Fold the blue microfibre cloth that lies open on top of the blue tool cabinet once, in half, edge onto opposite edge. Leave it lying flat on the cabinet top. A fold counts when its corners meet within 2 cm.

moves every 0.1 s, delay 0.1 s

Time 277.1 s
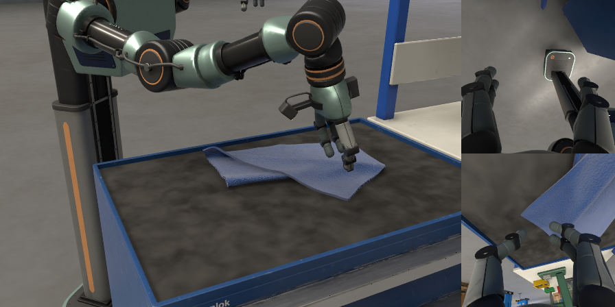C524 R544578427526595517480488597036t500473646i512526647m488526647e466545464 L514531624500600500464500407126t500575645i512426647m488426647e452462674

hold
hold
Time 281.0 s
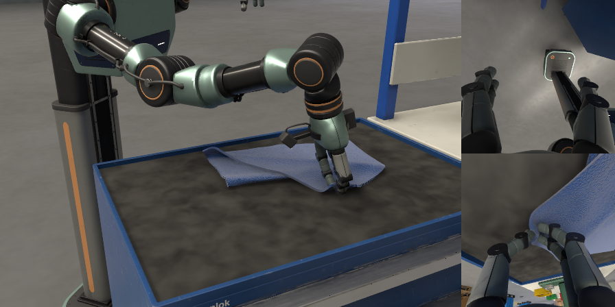C524 R544591431525595516482488598003t500487647i512507647m488506648e466552466 L514531624500600500464500407126t500575645i512426647m488426647e452462674

R501471509504507503500t500510497i500495498m500494497
R502465515505510503500t500508497i500496498
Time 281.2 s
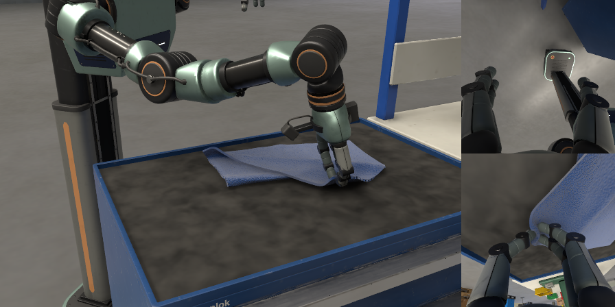C524 R545587432524595517484486598002t500489647i512508647m488507648e467550466 L514531624500600500464500407126t500575645i512426647m488426647e452462674

R504463520505511504500
R507465526506511505500
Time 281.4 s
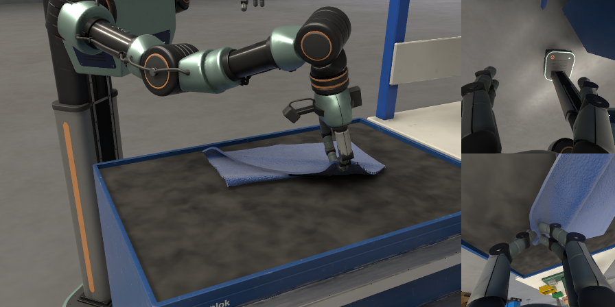C524 R545580435524595519492482598002t500489647i512508647m488507648e468546467 L514531624500600500464500407126t500575645i512426647m488426647e452462674

R509469531507512506500
R510476535507512507500
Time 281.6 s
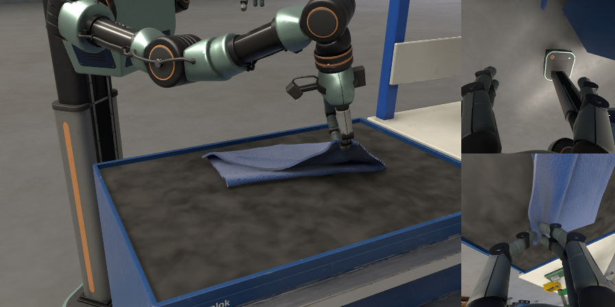C524 R547572440522595521501478598002t500489647i512508647m488507648e471542469 L514531624500600500464500407126t500575645i512426647m488426647e452462674

R511482539507512508500
R512492542507511508500
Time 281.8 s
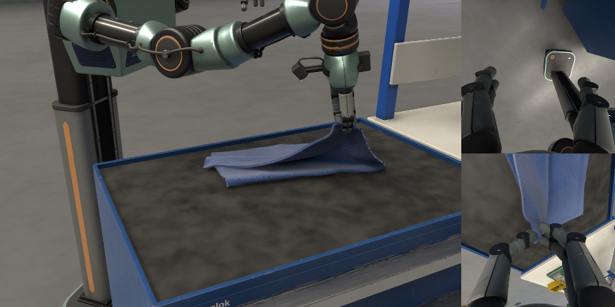C524 R550567447519595524511473596002t500489647i512508647m488507648e474538472 L514531624500600500464500407126t500575645i512426647m488426647e452462674

R512500542507511507500
R511508541505512506500
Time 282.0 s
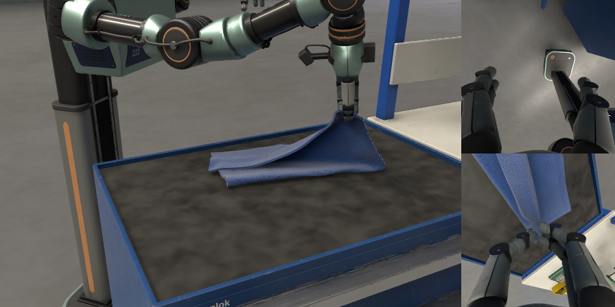C524 R552565456516595528520470593002t500489647i512508647m488507648e477535475 L514531624500600500464500407126t500575645i512426647m488426647e452462674

R510513538504512504500
R508518533503511503500
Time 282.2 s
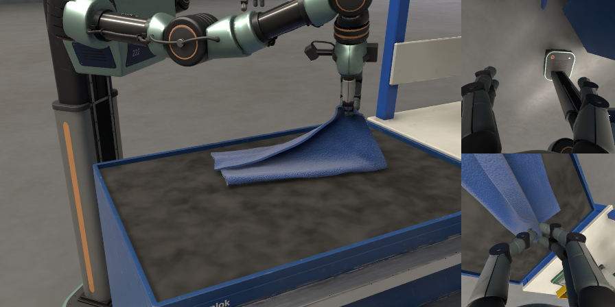C524 R555566465514594530530467590001t500489647i512508647m488507648e479536479 L514531624500600500464500407126t500575645i512426647m488426647e452462674

R506517526503509502500
R503511515
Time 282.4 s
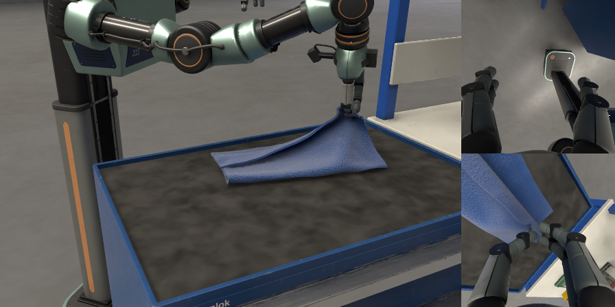C524 R558570472514594531538466586001t500489647i512508647m488507648e480540483 L514531624500600500464500407126t500575645i512426647m488426647e452462674

R500503505501502500500
hold
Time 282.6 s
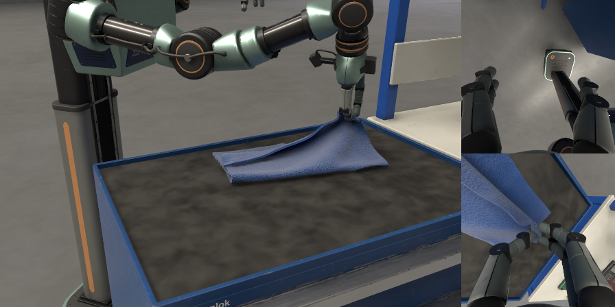C524 R559573476514594532542465584001t500489647i512508647m488507648e480543485 L514531624500600500464500407126t500575645i512426647m488426647e452462674

hold
hold
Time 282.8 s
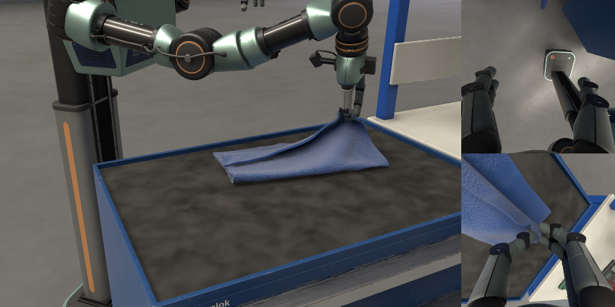C524 R559573476514594532543465583001t500489647i512508647m488507648e480543485 L514531624500600500464500407126t500575645i512426647m488426647e452462674

hold
hold
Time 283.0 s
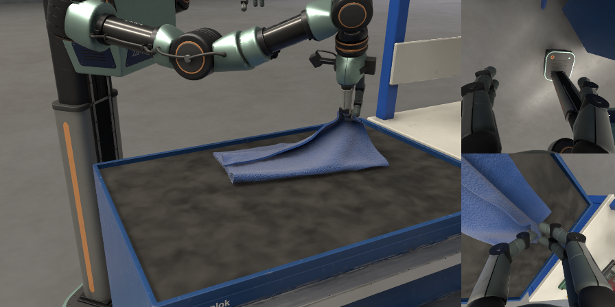C524 R559573476514594532542465583001t500489647i512508647m488507648e480543485 L514531624500600500464500407126t500575645i512426647m488426647e452462674

R498499499
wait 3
R501505506500501501500
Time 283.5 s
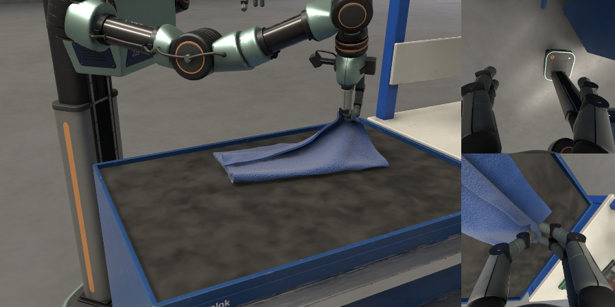C524 R559573476514594532542465583001t500489647i512508647m488507648e480543485 L514531624500600500464500407126t500575645i512426647m488426647e452462674

R503511512500502501500
R504516515500503502500
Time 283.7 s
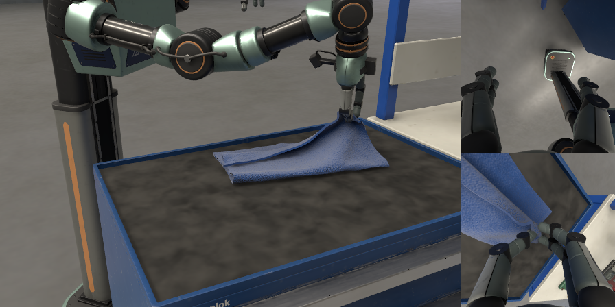C524 R559574476514594532543465583001t500489647i512508647m488507648e480543485 L514531624500600500464500407126t500575645i512426647m488426647e452462674

R504517514501503502500
R503517511501503502500
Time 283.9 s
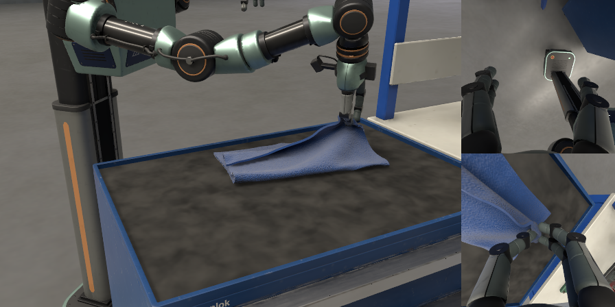C524 R560578480514594532545466582001t500489647i512508647m488507648e480545487 L514531624500600500464500407126t500575645i512426647m488426647e452462674

R502516509501503501500
R500513506500502501500
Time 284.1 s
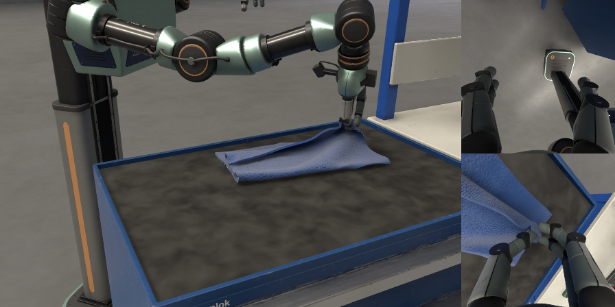C524 R561582482513594532548466581001t500489647i512508647m488507648e481545489 L514531624500600500464500407126t500575645i512426647m488426647e452462674

R500511504
R499506502
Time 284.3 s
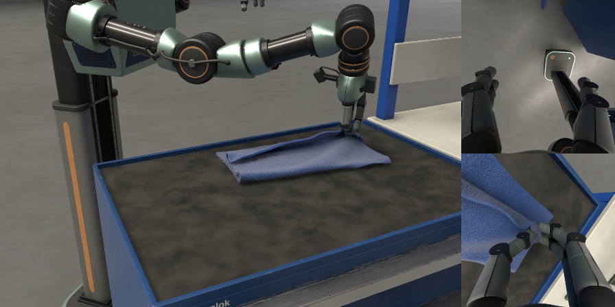C524 R562585484512594532549466580001t500490647i512508647m488507648e481547490 L514531624500600500464500407126t500575645i512426647m488426647e452462674

hold
hold
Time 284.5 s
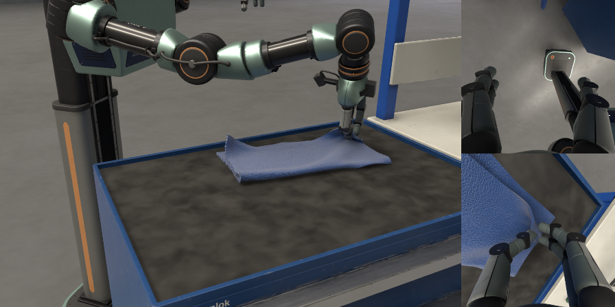C524 R562587484512594532549466580001t500490647i512508647m488507648e481547490 L514531624500600500464500407126t500575645i512426647m488426647e452462674

hold
hold
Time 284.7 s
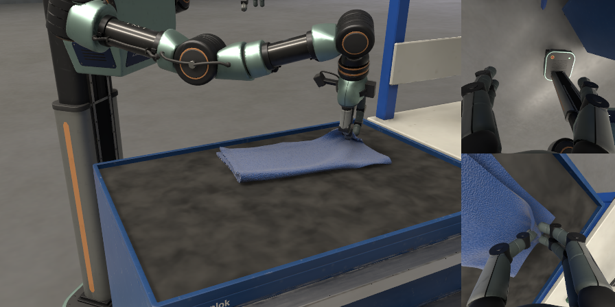C524 R562587484512594532549466580001t500490647i512508647m488507648e481547490 L514531624500600500464500407126t500575645i512426647m488426647e452462674

R497498504
R495498508501500500500
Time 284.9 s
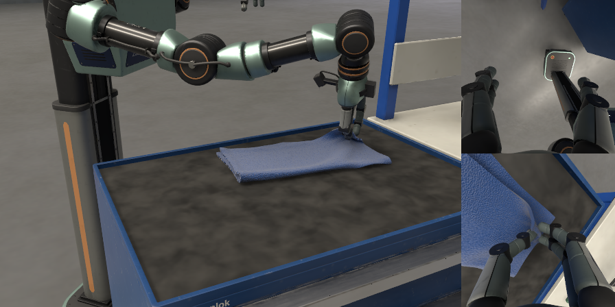C524 R562587484512594532549466580001t500490647i512508647m488507648e481547490 L514531624500600500464500407126t500575645i512426647m488426647e452462674

R493501510
R493503510500500500500
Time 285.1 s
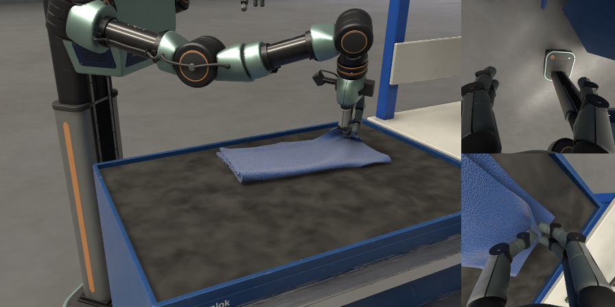C524 R561586486512594532549466580001t500490647i512508647m488507648e480549491 L514531624500600500464500407126t500575645i512426647m488426647e452462674

R495502506
hold
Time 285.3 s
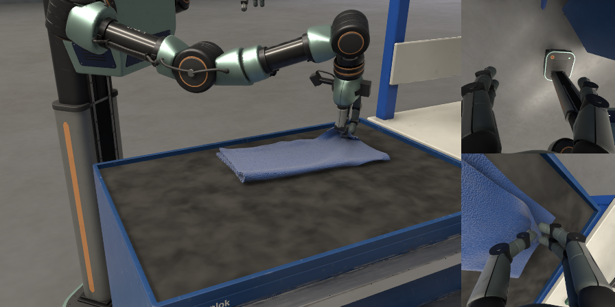C524 R560587488512594532549466580001t500490647i512508647m488507648e480552492 L514531624500600500464500407126t500575645i512426647m488426647e452462674

hold
hold
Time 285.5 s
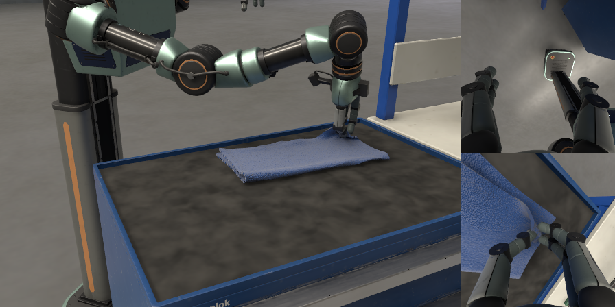C524 R560587488512594532549466580001t500490647i512508647m488507648e479553493 L514531624500600500464500407126t500575645i512426647m488426647e452462674

R499499500t500504498i500498499m500497498
Rt500495499i500507500m500506499
R499498501t500486499i500515500m500516499
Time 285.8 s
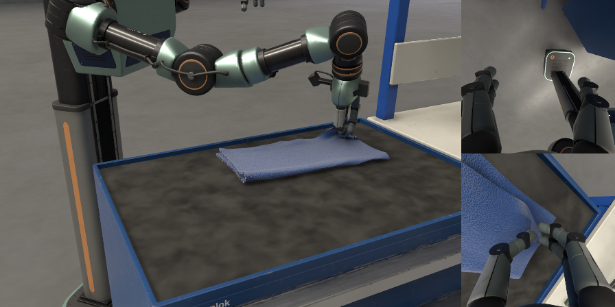C524 R560587488512594532549466580001t500489646i512508647m488507648e479553493 L514531624500600500464500407126t500575645i512426647m488426647e452462674

Rt500484500i500517500m500518500
R499499500t500488500m500514500
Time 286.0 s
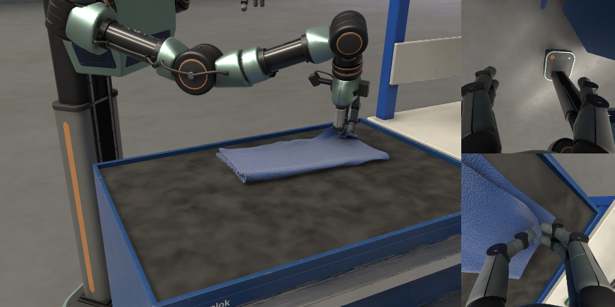C524 R560587489512594532549466580011t500485646i512514647m488512647e479553493 L514531624500600500464500407126t500575645i512426647m488426647e452462674

Ri500506500m500507500
hold
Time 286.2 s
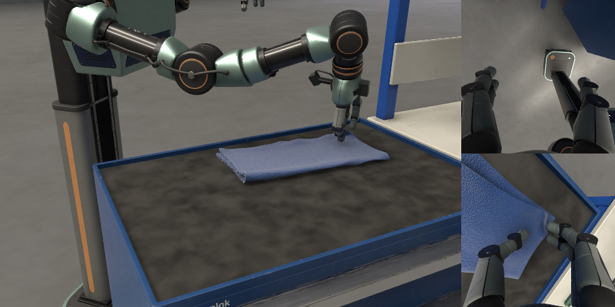C524 R560587489512594532549466580032t500475646i512524647m488523647e480553493 L514531624500600500464500407126t500575645i512426647m488426647e452462674

hold
R499498501
R500497503
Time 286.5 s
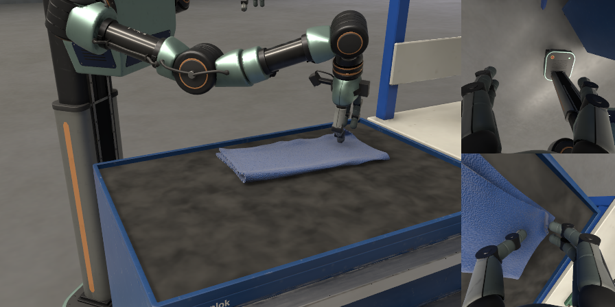C524 R560587489512594532549466580036t500473646i512525647m488526647e480553493 L514531624500600500464500407126t500575645i512426647m488426647e452462674

R501497504
R501498505
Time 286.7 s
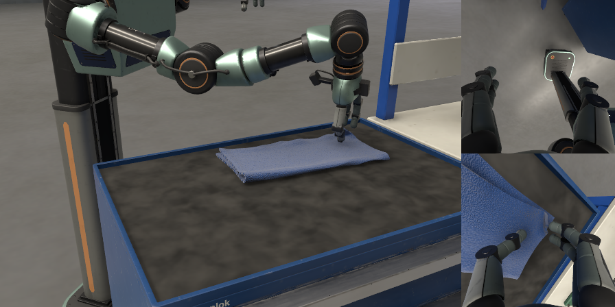C524 R561587489512594532549466580036t500473646i512525647m488526647e480552493 L514531624500600500464500407126t500575645i512426647m488426647e452462674

R501498505
R501498504
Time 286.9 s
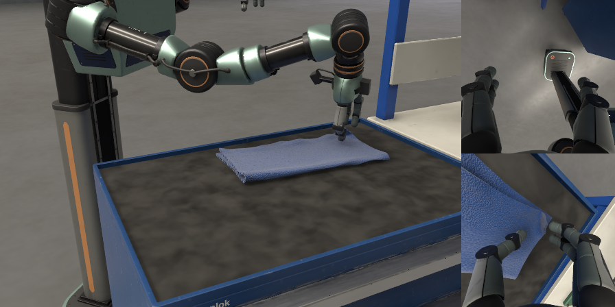C524 R561587490512594532549466580036t500473646i512525647m488526647e480552494 L514531624500600500464500407126t500575645i512426647m488426647e452462674

R501498503
hold
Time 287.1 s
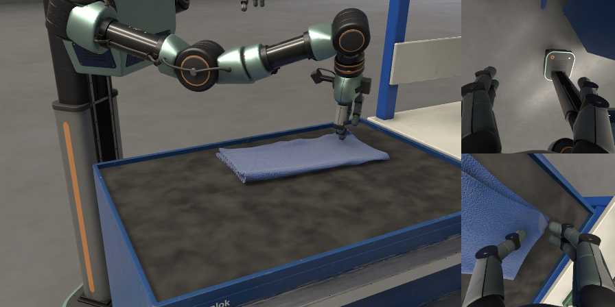C524 R562587491512594532549466580036t500473646i512525647m488526647e480551494 L514531624500600500464500407126t500575645i512426647m488426647e452462674

hold
hold
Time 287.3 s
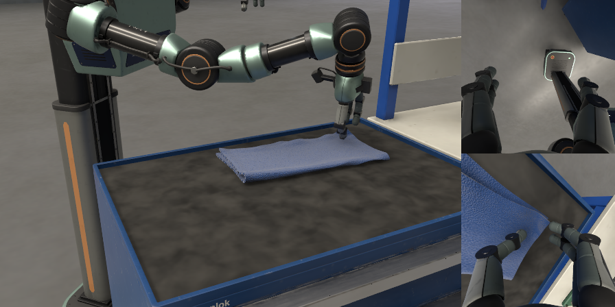C524 R562586492512594532549466580036t500473646i512525647m488526647e481551494 L514531624500600500464500407126t500575645i512426647m488426647e452462674

hold
R501499506
R505498513501500499500
R507499518502500499500
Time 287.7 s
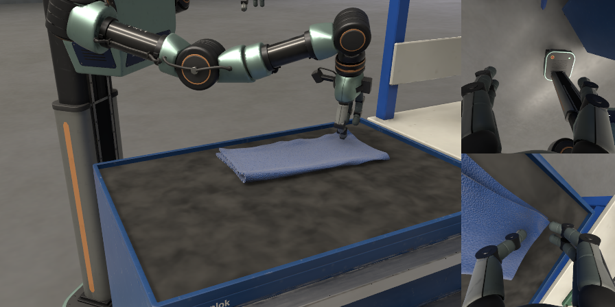C524 R563586492512594532549466580036t500473646i512525647m488526647e481551495 L514531624500600500464500407126t500575645i512426647m488426647e452462674

R507501519503500499500
R507503517
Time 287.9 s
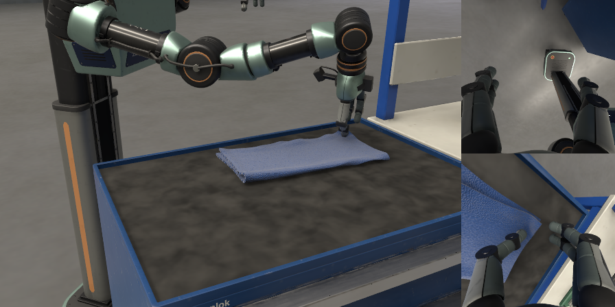C524 R564586496513593533549465580036t500473646i512525647m488526647e482549496 L514531624500600500464500407126t500575645i512426647m488426647e452462674

R505505512502500499500
R502506507
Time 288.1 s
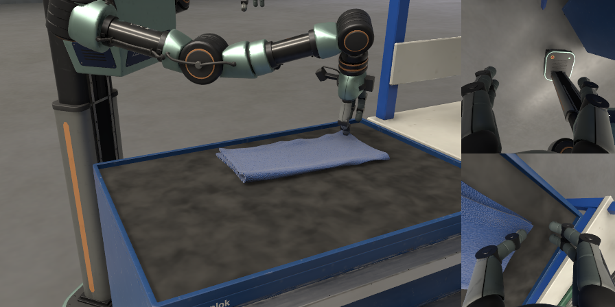C524 R566587500513593535549463579036t500473646i512525647m488526647e482548498 L514532624500600500464500407126t500575645i512426647m488426647e452462674

R500507504
R499505502
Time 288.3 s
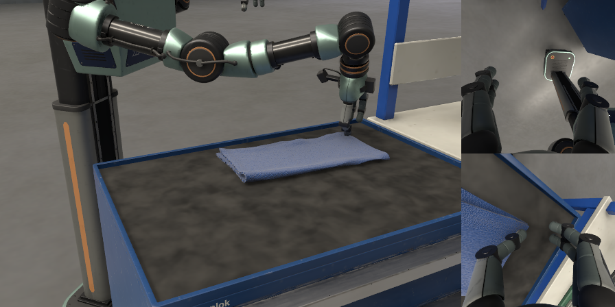C524 R567589502514592536549462579036t500473646i512525647m488526647e483548498 L514532624500600500464500407126t500575645i512426647m488426647e452462674

hold
R499503501
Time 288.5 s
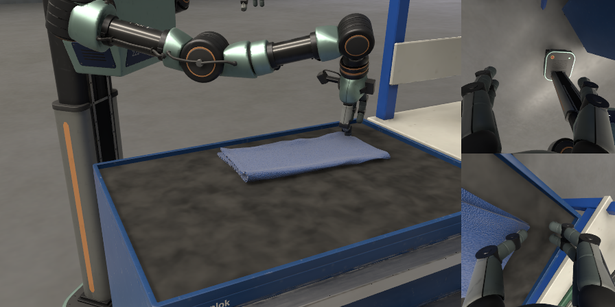C524 R567589502514592536549462579035t500474645i512525647m488526647e483548499 L514531624500600500464500407126t500575645i512426647m488426647e452462674

hold
hold
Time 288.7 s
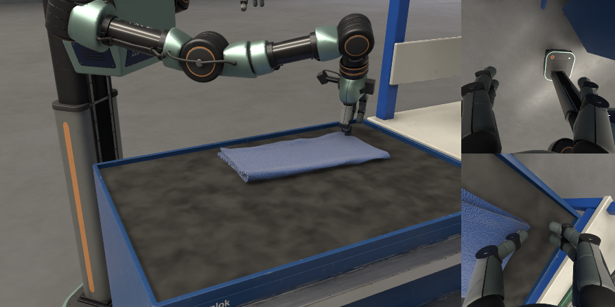C524 R568589502514592536549462579034t500475645i512525647m488526647e483547499 L514531624500600500464500407126t500575645i512426647m488426647e452462674

Rt500497501
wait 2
R498499501
R498495501t500496501
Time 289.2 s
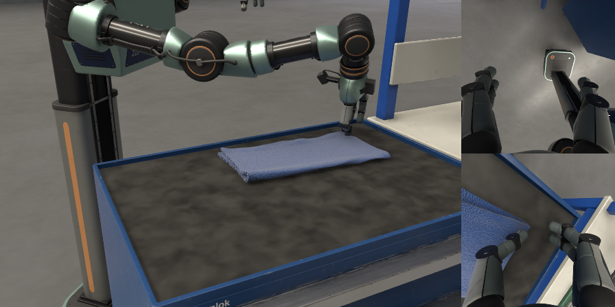C524 R568589502514592536549462579034t500475645i512525647m488526647e483547499 L514531624500600500464500407126t500575645i512426647m488426647e452462674

R498487499500500499500
R498477496500501497500
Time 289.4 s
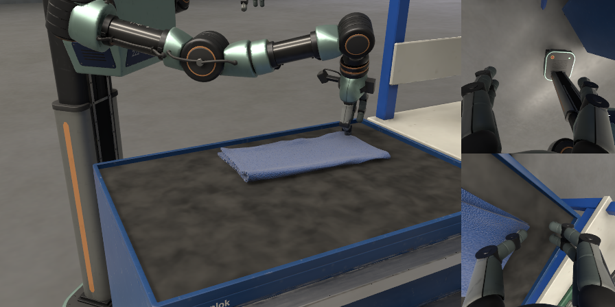C524 R568589502514592536549462579036t500473645i512525647m488526647e483547499 L514532624500600500464500407126t500575645i512426647m488426647e452462674

R498468490499501495500t500499500
R497464483498501495500t500501500
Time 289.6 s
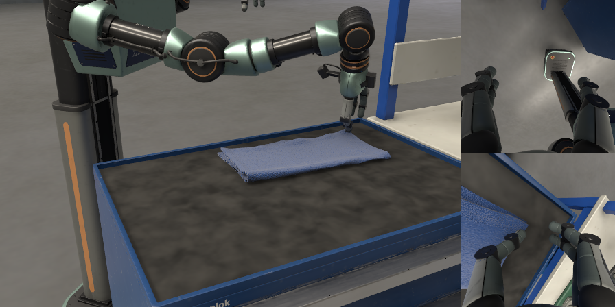C524 R568584502516592535548462579038t500471646i512525647m488526647e483548499 L514532624500600500464500407126t500575645i512426647m488426647e452462674

R498463472498501494500t500502500
R499466462498501494500
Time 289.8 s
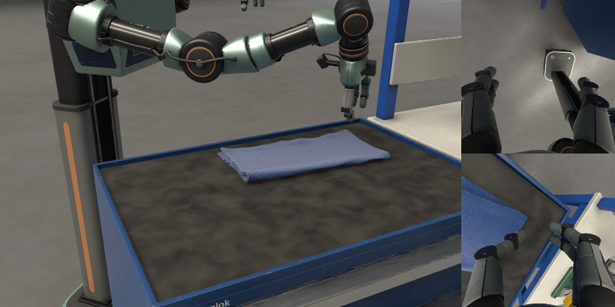C524 R568577499519592534548461579038t500471646i512525647m488526647e483547497 L514531625500600500464500407126t500575645i512426647m488426647e452462674

R500472454498501494500
R500478452498502493500
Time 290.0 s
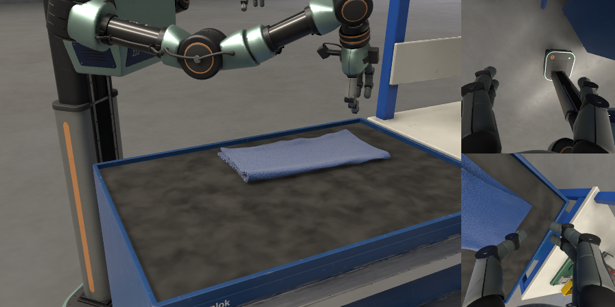C524 R568570491524592532546460579036t500473646i512525647m488526647e482544493 L514531625500600500464500407126t500575645i512426647m488426647e452462674

R499484452498502493500
R499488455498501494500
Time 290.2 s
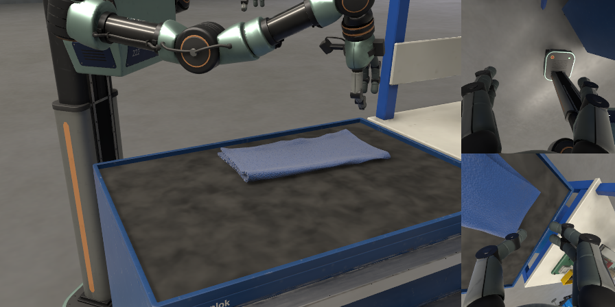C524 R568565481528591531546459579036t500473646i512525647m488526647e481540488 L514531624500600500464500407126t500575645i512426647m488426647e452462674

R500490460498501495500
R500494469498501496500
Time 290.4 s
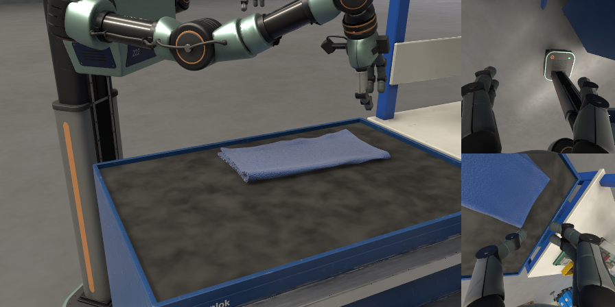C524 R568563471533590529544458579036t500473646i512525647m488526647e480537483 L514531624500600500464500407126t500575645i512426647m488426647e452462674

R499497482
hold
